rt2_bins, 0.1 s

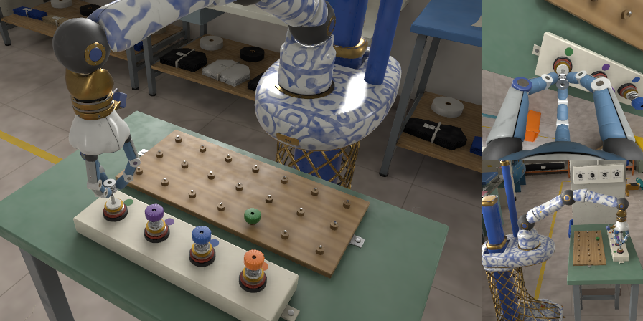R 668 -102 988, 0 -1 -100, 15 99 -1, 16, tips 0 -16 146, 14 8 146, -14 8 146. Base. Camera 1065 374 1498, -69 -38 -62, -50 87 2

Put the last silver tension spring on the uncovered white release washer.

0 128 128 127 128 128 128 253 128 128 128 128 128 128 128 128 128 128 128 128
